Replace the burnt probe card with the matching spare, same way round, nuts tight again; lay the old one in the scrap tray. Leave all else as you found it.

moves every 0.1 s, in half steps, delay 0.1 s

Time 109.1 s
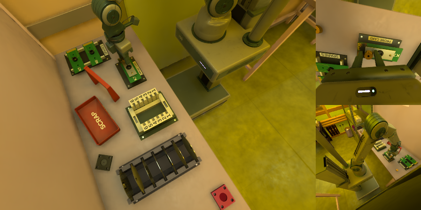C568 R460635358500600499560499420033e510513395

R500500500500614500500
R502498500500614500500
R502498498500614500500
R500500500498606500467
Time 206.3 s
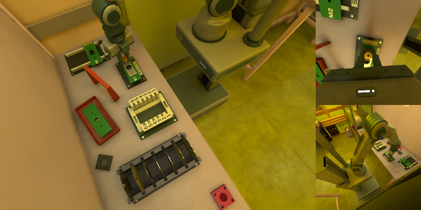C568 R460635358501600500578500562022e510513394

R500506500499618502500
R500504500500616500500
R500504500500616500500
R500504500499618502500
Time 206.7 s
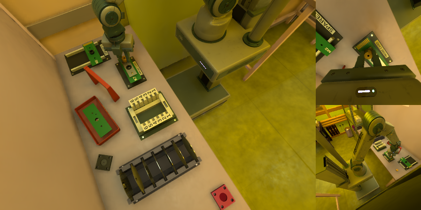C568 R460635358501600500599499484022e512512389

R500504500499618502500
R500504500499618502500
R502504501499618502500
R502504501499616502500
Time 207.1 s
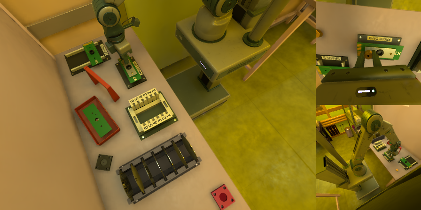C568 R460636358501600500554499416022e515512383

R502504501500616500500
R502504501500618500500
R502504501500618500500
R502504501500618500500
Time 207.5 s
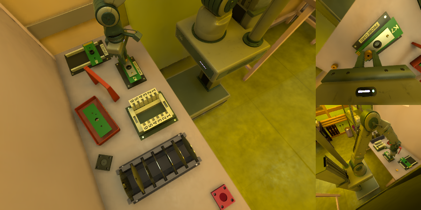C568 R460636359501600500473500404022e517512378

R503504499500618500500
R503504499500616500500e514506462
R503504499500616500500
R504504500500618500500
